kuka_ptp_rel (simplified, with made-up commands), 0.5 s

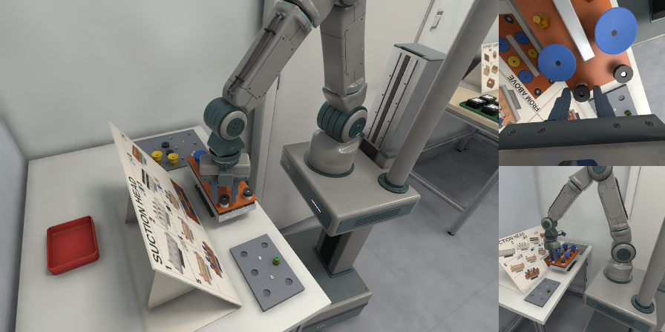R joints -15 17 2 123 0 40 120, 446 111 112, 0 0 -100, -97 23 0, 35. Torso joints 526. Base. Camera 586 590 621, -30 -72 -63, -94 33 7

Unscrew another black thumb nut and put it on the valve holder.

PTP_REL {A1 6.00, A2 0.05, A3 6.96, A4 -0.06, A5 -3.32, A6 0.07, A7 -20.32}
GRIP(0.0)
